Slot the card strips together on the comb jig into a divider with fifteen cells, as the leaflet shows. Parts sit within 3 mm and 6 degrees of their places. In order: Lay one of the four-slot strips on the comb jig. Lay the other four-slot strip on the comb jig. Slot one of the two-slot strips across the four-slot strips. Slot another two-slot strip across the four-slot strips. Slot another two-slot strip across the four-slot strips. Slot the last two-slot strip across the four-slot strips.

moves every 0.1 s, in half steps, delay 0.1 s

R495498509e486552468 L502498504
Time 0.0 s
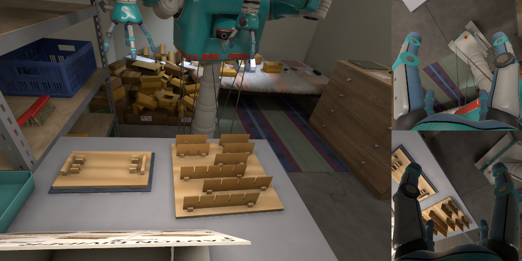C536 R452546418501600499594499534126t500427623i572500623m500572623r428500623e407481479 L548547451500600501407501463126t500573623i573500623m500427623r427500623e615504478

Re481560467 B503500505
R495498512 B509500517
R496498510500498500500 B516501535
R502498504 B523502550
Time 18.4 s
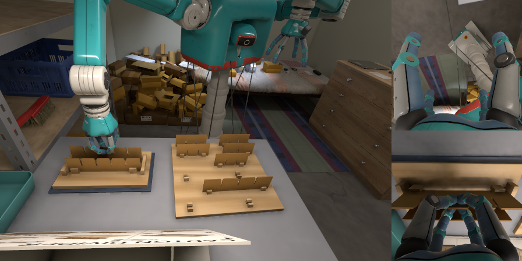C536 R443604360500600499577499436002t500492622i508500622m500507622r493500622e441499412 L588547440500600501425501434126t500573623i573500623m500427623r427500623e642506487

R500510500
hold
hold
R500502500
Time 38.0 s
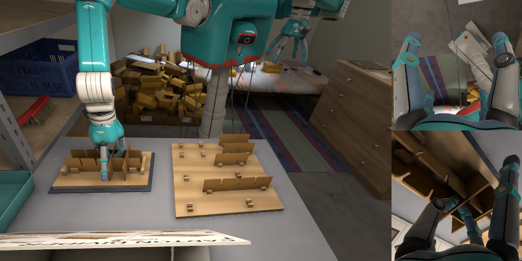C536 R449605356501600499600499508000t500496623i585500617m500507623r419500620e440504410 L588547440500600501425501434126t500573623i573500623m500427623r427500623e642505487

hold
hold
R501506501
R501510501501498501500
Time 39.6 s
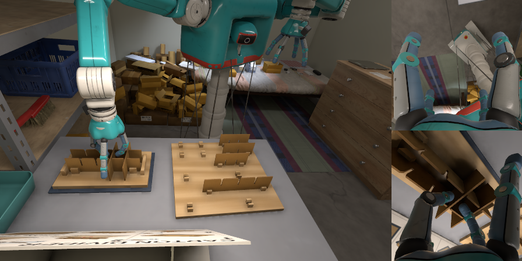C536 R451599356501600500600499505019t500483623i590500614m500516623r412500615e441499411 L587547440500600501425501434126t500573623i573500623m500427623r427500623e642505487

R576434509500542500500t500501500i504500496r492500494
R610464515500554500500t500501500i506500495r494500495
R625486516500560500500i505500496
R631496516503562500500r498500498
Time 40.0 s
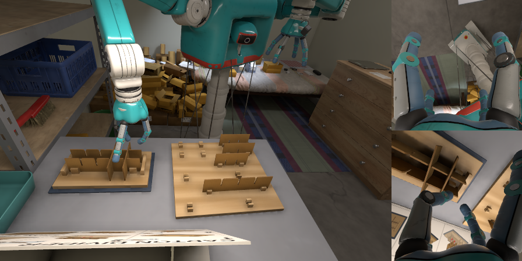C536 R473589359500600500595500468020t500483623i595500609m500517623r406500610e442495411 L588547440500600501425501434126t500573623i573500623m500427623r427500623e642505487

R633498517500562500500r498500498
R631498516500562500500
R630498517500562500500r497500497
R633498517500562500500
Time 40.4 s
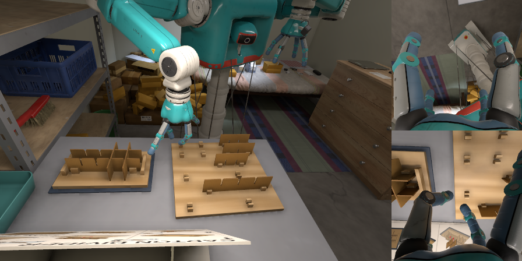C536 R502589362500600500570500429020t500483623i596500608m500517623r406500610e446513403 L588547440500600501425501434126t500573623i573500623m500427623r427500623e642505487

R633498517500562500500
R628500516500562500500
R618504515500558500500r498500498
R600510514500550500500
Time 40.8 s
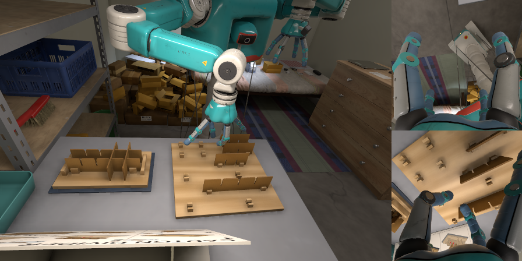C536 R530590365500600501532501405020t500483623i596500608m500517623r406500610e463530393 L588547440500600501425501434126t500573623i573500623m500427623r427500623e642505487

R569518510500536500500
R537524506499524499500
R513516504499512499500
hold
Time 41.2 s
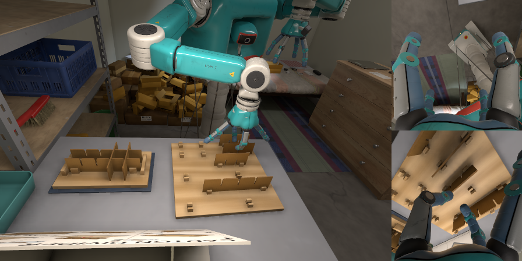C536 R540594367500600501512501401020t500483623i596500608m500517623r406500611e472537391 L588547440500600501425501434126t500573623i573500623m500427623r427500623e642505487

hold
hold
hold
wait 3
R497514503
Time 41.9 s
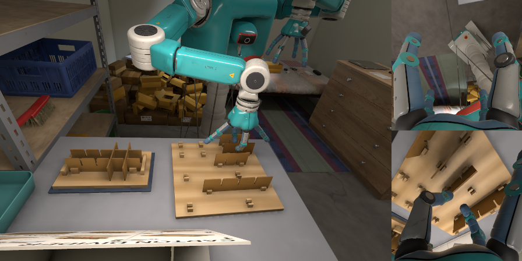C536 R540594367500600500513500401020t500483623i596500608m500517623r406500611e471537391 L588547440500600501425501434126t500573623i573500623m500427623r427500623e642505487

R497532503t500504500m500495500
R499542504t500505500m500494500
R499542504
R500534503t500505500m500494499
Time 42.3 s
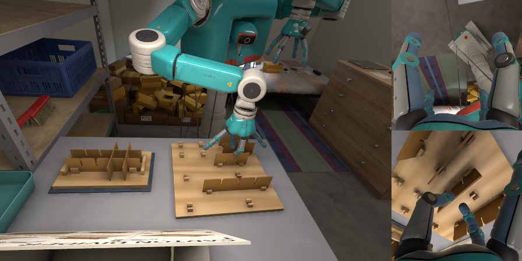C536 R540603367500600501513501401011t500488623i596500608m500512624r406500611e472541392 L588548440500600501425501434126t500573623i573500623m500427623r427500623e642505487

R499524501t500505500m500494499
R499512501t500505500m500494500
Rt500505500m500495500
Rt500505500m500495500
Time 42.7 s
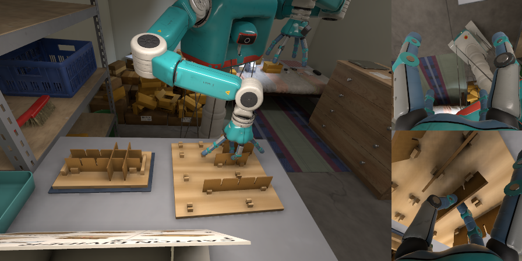C536 R540607367500600501513501401001t500493623i596500608m500507624r406500611e472543392 L588547440500600501425501434126t500573623i573500623m500427623r427500623e642505487

Rt500502498m500496497
Rt500506496i497500502m500489493r499500499
Rt500510493i495500504m500483489r502500502
R499494501t500511493i495500504m500484489r505500504
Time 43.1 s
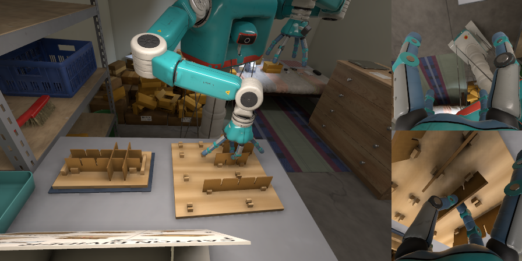C536 R540607367500600500513500401000t500494623i594500610m500505623r407500612e472543392 L588548440500600501425501434126t500573623i573500623m500427623r427500623e642505487

R499478501i495500504m500484490r506500504
R499456501i495500504r506500504
R493430499i495500504r505500504e488460492
R479412497500496500500i494500504r506500504
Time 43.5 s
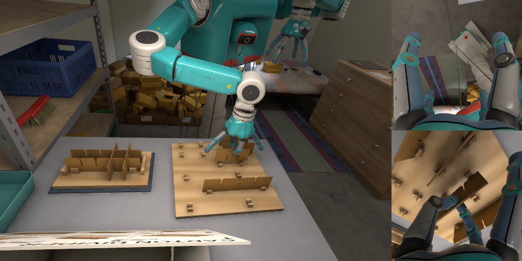C536 R539598367500600500513500401000t500494622i588500615m500505623r414500616e471538391 L588548440500600501425501434126t500573623i573500623m500427623r427500623e642505487

R440418495500474500500
R403436491500452500500i494500504r503500502
R377462487500440500500i494500503r502500501
R370484486501438501500
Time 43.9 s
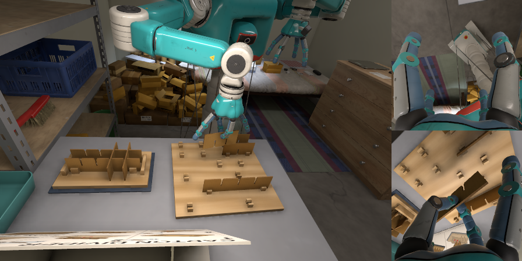C536 R520585365501600500542500409000t500494622i582500619m500505623r418500619e455523396 L588547440500600501425501434126t500573623i573500623m500427623r427500623e642505487

R369494484501438501500
R369494484500440500500i496500502r501500501
R368494486500440500500
R368494486500438500500
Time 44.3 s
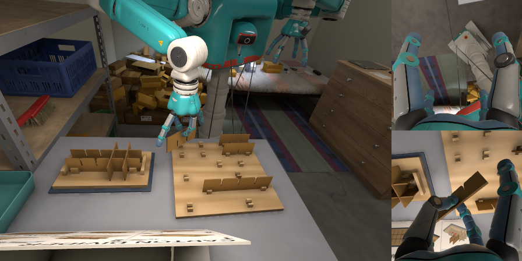C536 R491584361500600500578500437000t500494622i577500621m500505623r419500620e443502408 L588547440500600501425501434126t500573623i573500623m500427623r427500623e642505487

R369494484501438501500i498500501r497500498
R367494483501438501500
R366494485500438500500
R368496486500438500500
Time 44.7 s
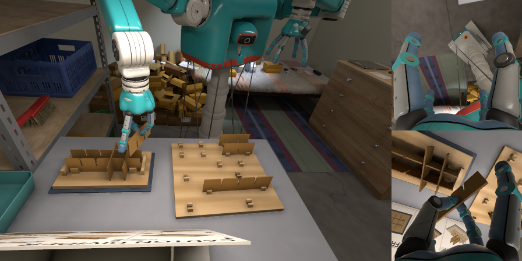C536 R466583358500600500596500473000t500494622i576500622m500505623r418500620e444490413 L588548440500600501425501434126t500573623i573500623m500427623r427500623e642505487

R380502487500446500500
R397514489500458500500
R433526494500476500500
R466530496
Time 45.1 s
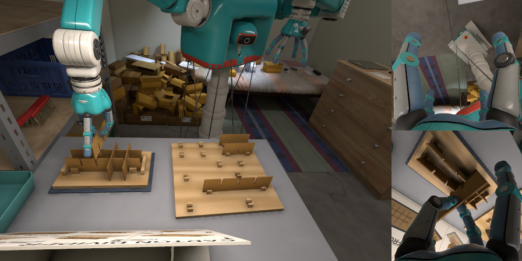C536 R441586355500600500600500509000t500494622i576500622m500505623r418500620e442490414 L587547440500600501425501434126t500573623i573500623m500427623r427500623e642505487

R487518499
hold
hold
hold
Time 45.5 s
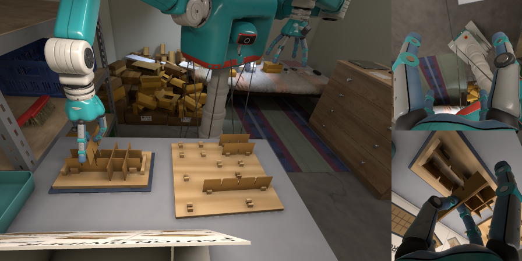C536 R439589355500600500600500510000t500494622i576500622m500505623r418500620e442492414 L588547440500600501425501434126t500573623i573500623m500427623r427500623e642505487

hold
hold
hold
R501498501
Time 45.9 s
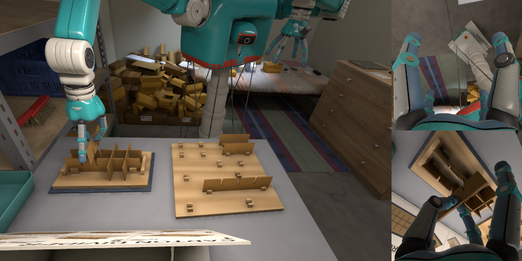C536 R439589355500600500600500510000t500494622i576500622m500505623r418500619e442492414 L588547440500600501425501434126t500573623i573500623m500427623r427500623e642505487

hold
hold
hold
R499514501
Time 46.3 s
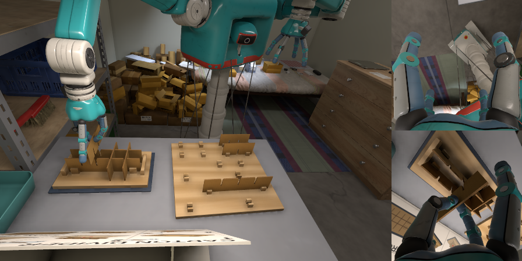C536 R440589355500600500600500510000t500494622i576500622m500505623r418500619e442492414 L588547440500600501425501434126t500573623i573500623m500427623r427500623e642505487

R499530501
R499536501501502499500
R499534501
R499526501
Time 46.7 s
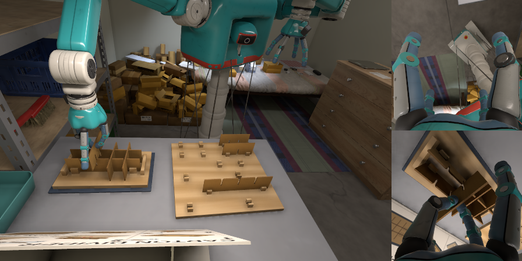C536 R440596355501600500600499509000t500494622i576500622m500505623r418500619e441498412 L588547440500600501425501434126t500573623i573500623m500427623r427500623e642505487

R499520501
R500516500
R500518500
R500516500500500500500
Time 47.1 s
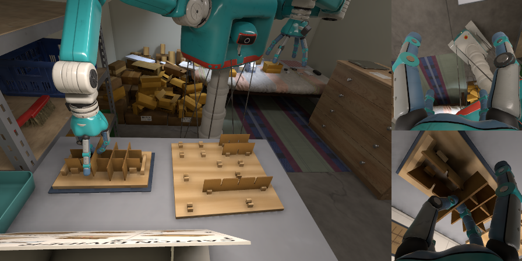C536 R439601355500600500600500509000t500494622i576500622m500505623r418500619e440502411 L588547440500600501425501434126t500573623i573500623m500427623r427500623e642505487

R499516501
R499516501
R499516501
hold
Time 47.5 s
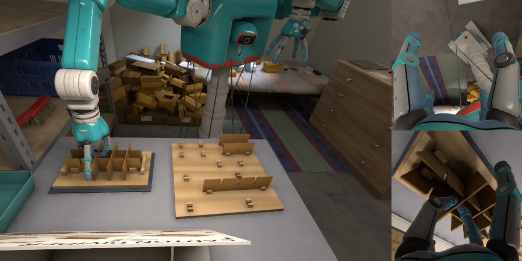C536 R439605355500600501600499509000t500494622i576500622m500505623r417500619e440505410 L588547440500600501425501434126t500573623i573500623m500427623r427500623e642505487

R500502500
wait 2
R500500500t500508495m500488493
R500498500t500503499m500496498r499500500
Rt500499500m500501500
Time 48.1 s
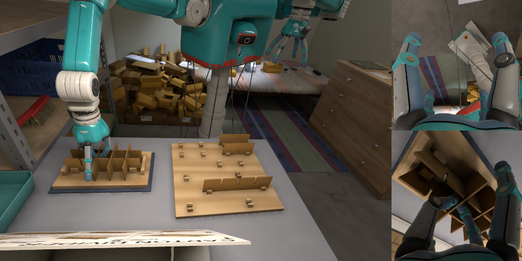C536 R439605355500600501600500509000t500494622i576500622m500505623r417500619e440505410 L588547440500600501425501434126t500573623i573500623m500427623r427500623e642505487

Rt500498500m500502500
Rt500497500m500503500
R500496500t500496500m500504500r501500501
R500480500t500491500i510500495m500509500r494500496
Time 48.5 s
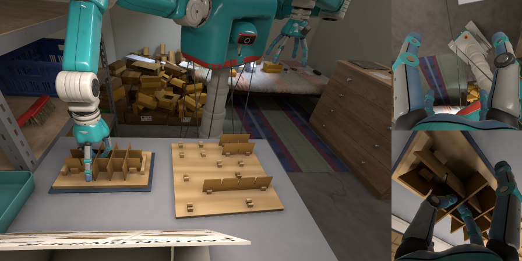C536 R439605355500600501600500509004t500491623i576500622m500508623r417500619e440505410 L588547440500600501425501434126t500573623i573500623m500427623r427500623e642505487

R501458501t500493500i512500494r491500494
R513436506500508500500i515500491r494500495
R532422512500520500500i512500491r496500497
R566436525500532500500r496500497
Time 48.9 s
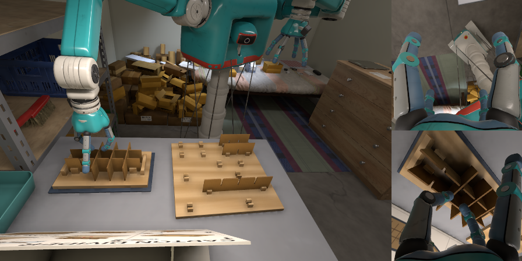C536 R442595356500600500600500504018t500484623i589500615m500515623r412500615e441498412 L588547440500600501425501434126t500573623i573500623m500427623r427500623e642505487

R597460536500542500500i506500495
R613482542500546500500i506500495
R619494545500548500500i503500497r496500497
R619498545501548499500i502500498r497500497
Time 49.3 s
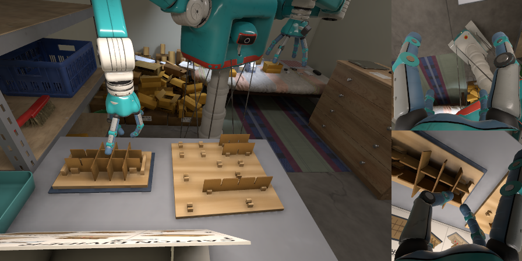C536 R466588365500600500595500469019t500484623i595500609m500516623r407500612e444487415 L588547440500600501425501434126t500573623i573500623m500427623r427500623e642505487

R619498545501548499500r497500497
R621500544500548500500r497500497
R620500543500548500500r498500498
R620498543500550500500r498500498
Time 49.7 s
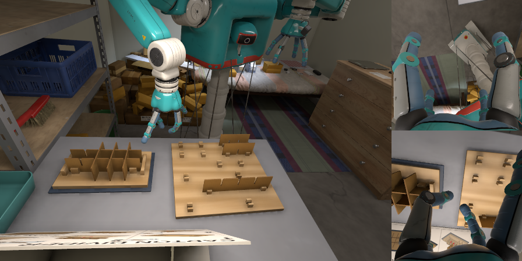C536 R493588374500600500578500438019t500484623i596500609m500516623r408500612e443497410 L588547440500600501425501434126t500573623i573500623m500427623r427500623e642505487

R617498543500550500500e512604457
R617498543500548500500r495500496
R620498543500548500500
R617500543500548500500
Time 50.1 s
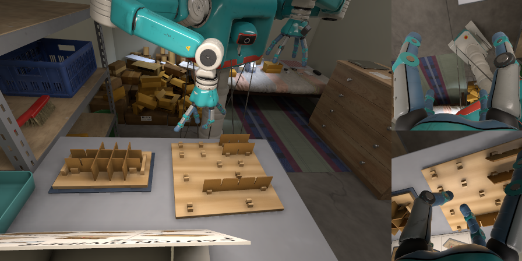C536 R519588384500600500551500414019t500484623i596500609m500516623r406500611e450521400 L588547440500600501425501434126t500573623i573500623m500427623r427500623e642505487

R617500543500546500500
R607504540500542500500
R590510535500538500500
R557518524500528500500
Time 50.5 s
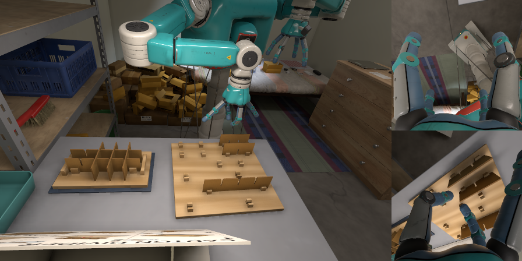C536 R543590392500600501522501402019t500484623i596500609m500516623r404500609e470538391 L588548440500600501425501434126t500573623i573500623m500427623r427500623e642505487

R529524513499518499500
R512516505499510499500
hold
hold
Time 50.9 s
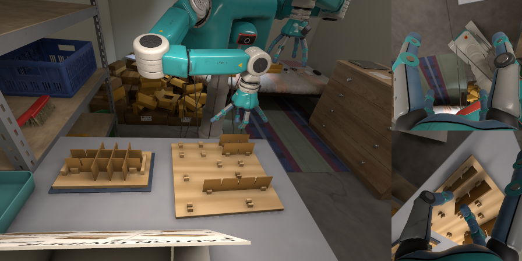C536 R547593393500600500513500401019t500484623i596500609m500516623r404500609e474543391 L588547440500600501425501434126t500573623i573500623m500427623r427500623e642505487

hold
R497516500
R497534500t500503500m500496500
R499544501t500504500
R499546501t500504500m500495500
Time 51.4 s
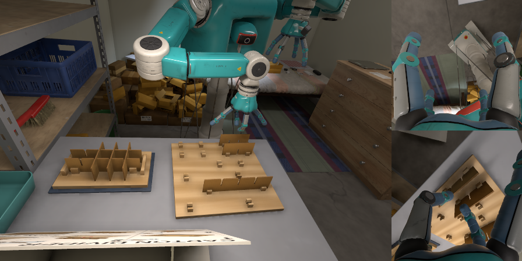C536 R547599393500600500513500401017t500485623i596500609m500515623r404500609e474546392 L588547440500600501425501434126t500573623i573500623m500427623r427500623e642505487

R499540501t500504500m500495500
R499528501t500504500m500495500
R499512501t500504500m500495500
Rt500504500m500495500
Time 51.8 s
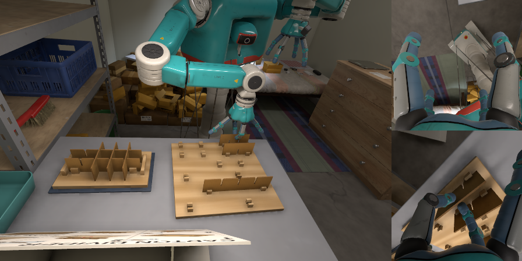C536 R547607393500600500513500401006t500490623i596500609m500510623r404500609e474549394 L588547440500600501425501434126t500573623i573500623m500427623r427500623e642505487

Rt500504500m500495500
Rt500504500m500495500
Rt500501499m500496498
Rt500505497i498500502m500490494r501500501
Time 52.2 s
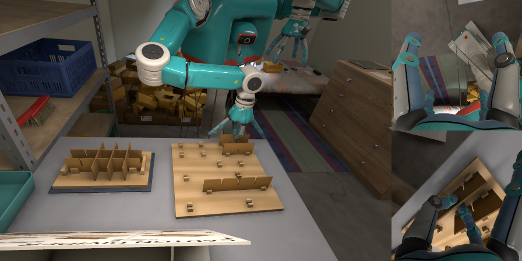C536 R547607393500600500513500401000t500493623i596500609m500507624r404500609e474549394 L588547440500600501425501434126t500573623i573500623m500427623r427500623e642505487

R500496500t500509493i495500504m500485489r504500503
R500480500t500511493m500484489r506500505
R497458500t500512493i495500504r506500505
R493434499t500511494i495500504r505500504
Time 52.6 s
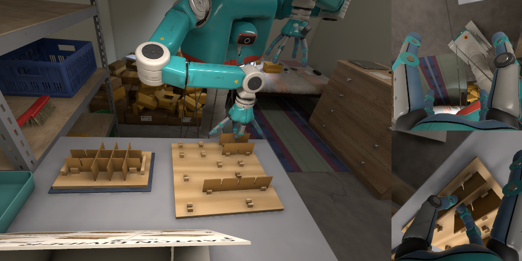C536 R547605393500600500513500401000t500493622i592500612m500505622r408500612e474548393 L588548440500600501425501434126t500573623i573500623m500427623r427500623e642505487

R483416495501498499500i495500504r505500504
R450418484500482500500i494500504r505500503
R415434472500464500500i494500504
R391460466500456500500
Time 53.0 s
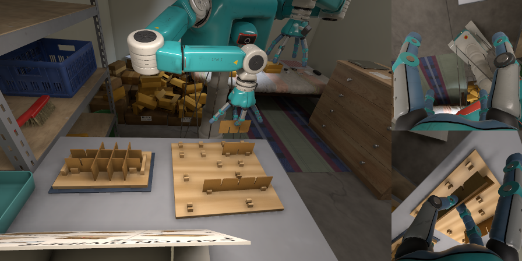C536 R539588390500600500522500402000t500494622i586500617m500505623r414500617e463534393 L588548440500600501425501434126t500573623i573500623m500427623r427500623e642505487

R380482463500454500500i495500503r504500503
R379494464501452501500m500485491r506500503
R379496461501452501500
R377496460500452500500i498500501r501500500
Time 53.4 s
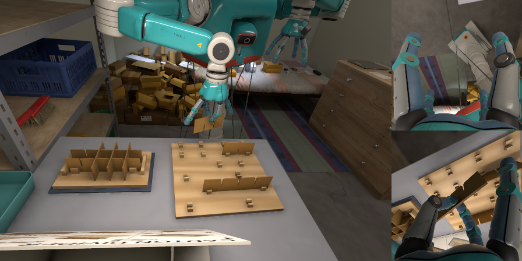C536 R513585382500600501554500416000t500494622i581500620m500505623r419500620e444510405 L588547440500600501425501434126t500573623i573500623m500427623r427500623e642505487

R377496460500452500500m500484490r502500501
R377494460500452500500i498500501r503500501
R376494459500452500500e512420535
R376494459500452500500
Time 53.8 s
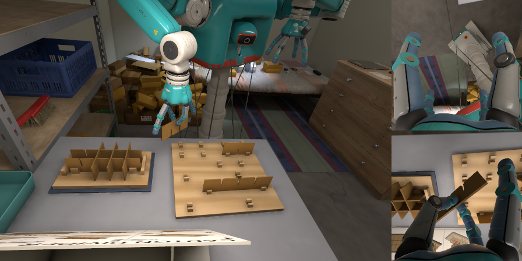C536 R486584373500600501580500440000t500494622i579500620m500505623r423500621e445486415 L588547440500600501425501434126t500573623i573500623m500427623r427500623e642505487

R379494461500452500500
R376496461500450500500
R379496461500450500500
R379496461500450500500
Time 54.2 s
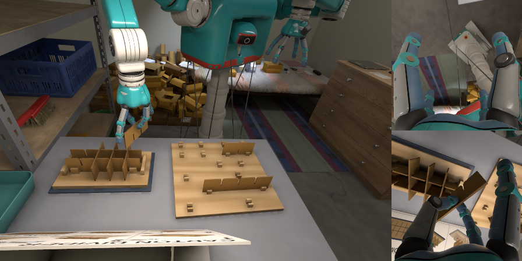C536 R463584365500600500595500468000t500494622i579500621m500505623r424500621e444483417 L588547440500600501425501434126t500573623i573500623m500427623r427500623e642505487

R380498463500452500500
R393506466500462500500
R414516474500472500500
R442526483499484501500
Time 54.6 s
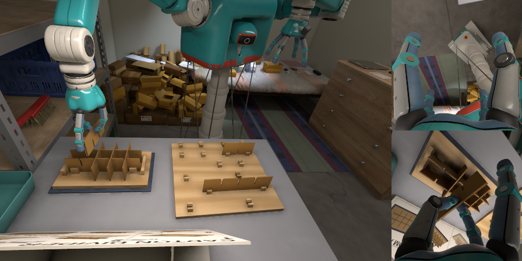C536 R435585356501600501600499503000t500494622i579500621m500505623r424500621e441491415 L588547440500600501425501434126t500573623i573500623m500427623r427500623e642505487

R471528493499494501500
R490518499
hold
R499498501
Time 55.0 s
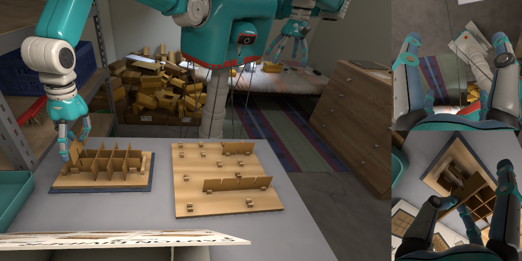C536 R429589354501600500600499508000t500494622i579500621m500505623r424500621e441495413 L588547440500600501425501434126t500573623i573500623m500427623r427500623e642505487

hold
R500500500
R501514501
R501528501501498499500
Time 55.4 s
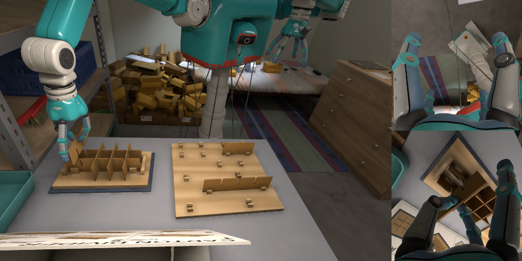C536 R429590354500600500600500508000t500494622i579500621m500505623r424500621e441496413 L588547440500600501425501434126t500573623i573500623m500427623r427500623e642505487

R500532500500498497500
R500530500500498497500
R499524501
R499520501
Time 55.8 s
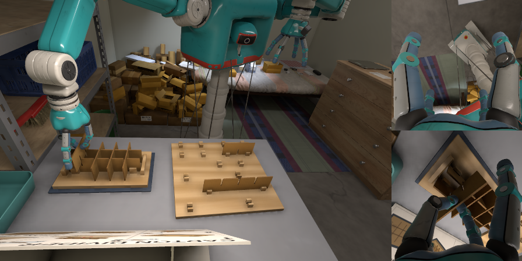C536 R430597354502600501600498509000t500494622i579500621m500505623r424500621e440501411 L588547440500600501425501434126t500573623i573500623m500427623r427500623e642505487

R500516500
R500516500
R500516500
R499516501
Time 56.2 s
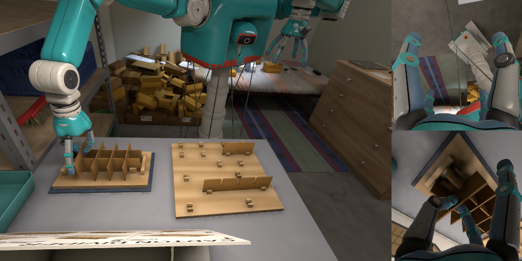C536 R430602354502600501600498509000t500494622i579500621m500505623r424500621e440504410 L588547440500600501425501434126t500573623i573500623m500427623r427500623e642505487

R499516501
R499514501
R499508501
hold
